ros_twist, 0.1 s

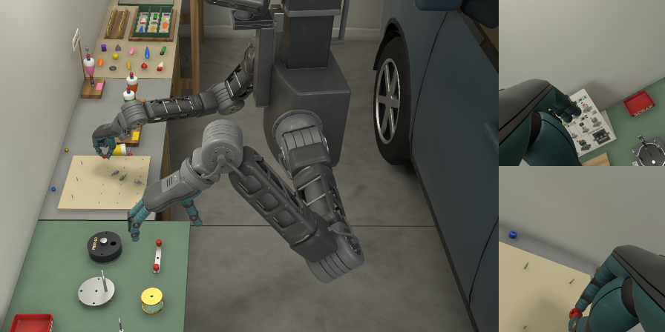R 580 -290 72, 8 -2 -100, 90 -43 8, 1, tips 15 36 124, 16 60 125, 7 44 65, -10 42 58. L 382 529 552, 0 0 -100, -100 0 0, 96, tips 15 12 123, 21 -106 124, 4 -106 125, -13 -107 122. Base. Camera 375 1339 1389, -14 -75 -65, -99 15 4

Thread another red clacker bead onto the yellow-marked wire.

right_twist: {linear: {x: -0.103, y: -0.086, z: 0.040}, angular: {x: 0.48, y: -0.41, z: -0.29}}
right_gripper: {position: 0.000}
right_thumb: {thumb_x: 0.000, thumb_y: 0.000, thumb_z: 0.000}
right_index: {index_x: 0.000, index_y: 0.000, index_z: 0.000}
right_middle: {middle_x: 0.000, middle_y: 0.000, middle_z: 0.000}
right_ring: {ring_x: 0.000, ring_y: 0.000, ring_z: 0.000}
left_twist: {linear: {x: 0.000, y: 0.000, z: 0.000}, angular: {x: 0.00, y: 0.00, z: 0.00}}
left_gripper: {position: 0.096}
left_thumb: {thumb_x: 0.000, thumb_y: 0.000, thumb_z: 0.000}
left_index: {index_x: 0.000, index_y: 0.000, index_z: 0.000}
left_middle: {middle_x: 0.000, middle_y: 0.000, middle_z: 0.000}
left_ring: {ring_x: 0.000, ring_y: 0.000, ring_z: 0.000}
cmd_vel: {linear: {x: 0.000, y: 0.000}, angular: {z: 0.00}}
